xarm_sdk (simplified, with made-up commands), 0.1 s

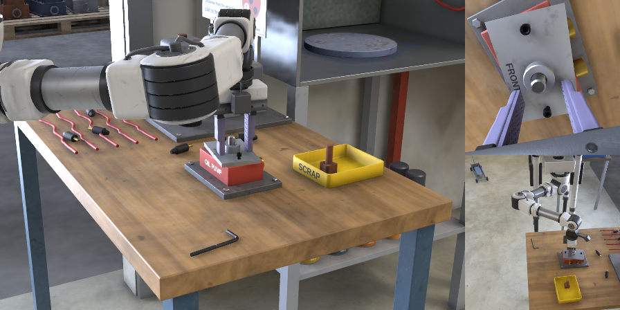R 704 4 75, 1 0 -100, 98 -17 1, 44. Base. Camera 111 -1075 528, 45 82 -36, 88 -48 1
arm.set_servo_cartesian([704.2, 4.1, 74.7, 179.4, -0.2, 80.0])
arm.set_gripper_position(336)
base.move(0.0, 0.0, 0.0)

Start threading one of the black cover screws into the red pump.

arm.set_servo_cartesian([701.9, -10.4, 74.7, 179.4, 0.0, 89.8])
